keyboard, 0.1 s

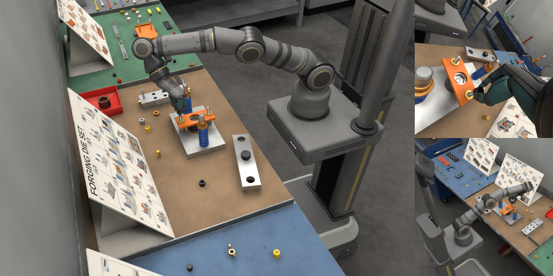R -128 704 883, 1 100 0, 73 0 -68, 6, tips 14 25 104, 14 50 106, 5 37 54. Base. Camera 825, -4 69 73, 100 5 0

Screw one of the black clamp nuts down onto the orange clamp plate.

> d1 f1 x6
